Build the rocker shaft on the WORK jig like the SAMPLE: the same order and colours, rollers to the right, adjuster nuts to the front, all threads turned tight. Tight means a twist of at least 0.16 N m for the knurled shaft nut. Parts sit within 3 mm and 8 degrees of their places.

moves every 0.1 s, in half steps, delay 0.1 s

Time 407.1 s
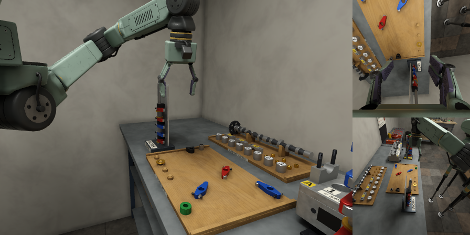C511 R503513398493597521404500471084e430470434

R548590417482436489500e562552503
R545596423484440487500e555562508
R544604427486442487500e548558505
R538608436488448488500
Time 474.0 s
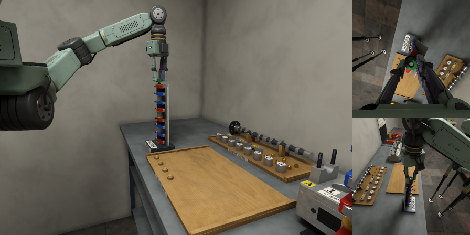C511 R481499461500600500581500559026e401476441

R500502498500616500500e504518509
R500502498500616500500e501508504
R500502498500614500500e500502502
R500502498500614500500e500500502
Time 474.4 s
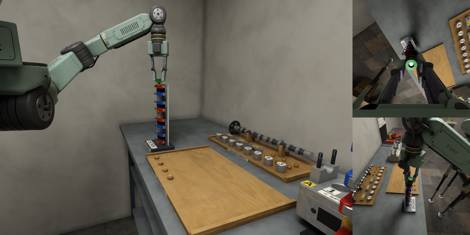C511 R481499461500600501598500480026e402480443

R500502498498614500500e500500500
R500502498500612500500e500500500
R500502498500614500500e500502500
R500502498500616500500e500502502
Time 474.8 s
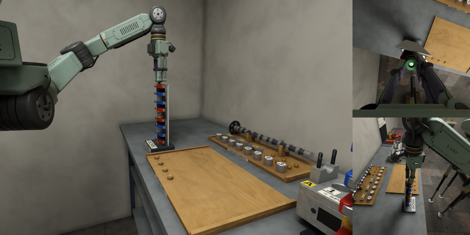C511 R481500461500600500553500415026e402480443

R500502498500616502500e500500500
R500502500500614502500e500500500
R498502500500614500500e500502500
R498502500500614500500e498500500
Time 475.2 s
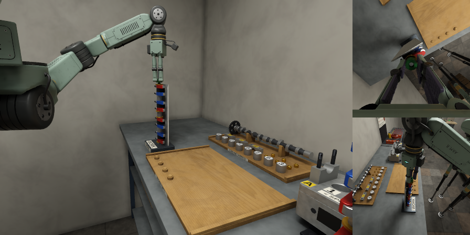C511 R481500461500600500474500403026e402480443

R500502500500614500500e500500500
R500502500500614500500e500500500
R500502500500614500500e500502500
R500500500502612500500e500500500
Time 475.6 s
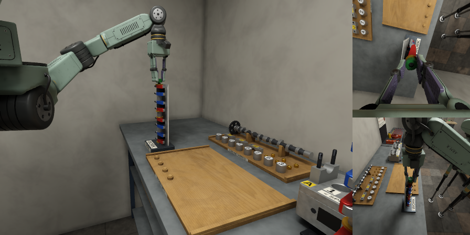C511 R481500461500600500412500453026e402480443

R500500500502614500500e500498500
R500500500500612500500e500500500
R500500500500612500500e500500500
R500500500500612500500e500500500
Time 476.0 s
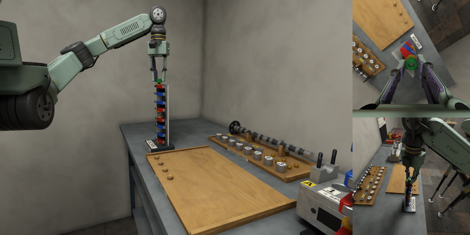C511 R481500461500600500405500532026e402480443

R500500500500614500500e500500500
R500500500500606500500e500500500
R500500500500566500500
hold
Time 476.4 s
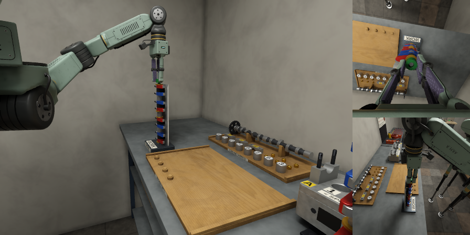C511 R481500461500600500455500589026e402480443

hold
hold
R500500500500500500510
hold
hold
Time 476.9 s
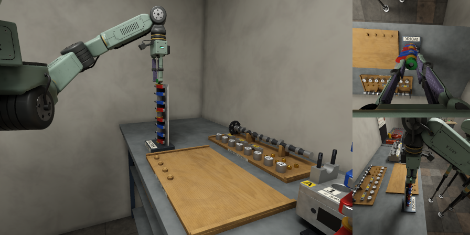C511 R481500461500600500459500591026e403480443

hold
hold
hold
R500500500500478500500
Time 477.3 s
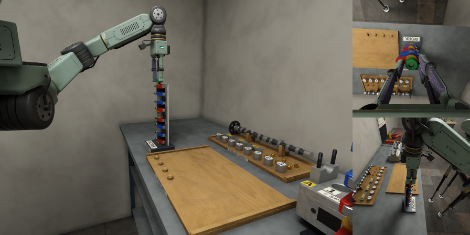C511 R481500461500600500459500591036e403480443

R500500500500436500500
R500500500500404500500
R500500500500394500500
R500500500500392500500e489468482
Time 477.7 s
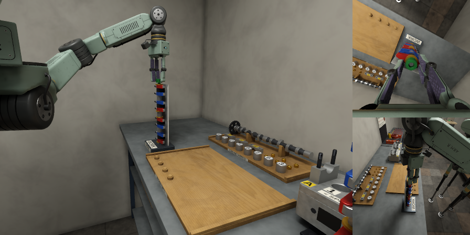C511 R481500461500600500420500560036e402477442

R500500500500392500500
R500500500500392500500
R500500500500394500500e497490493
R500498502500394500500
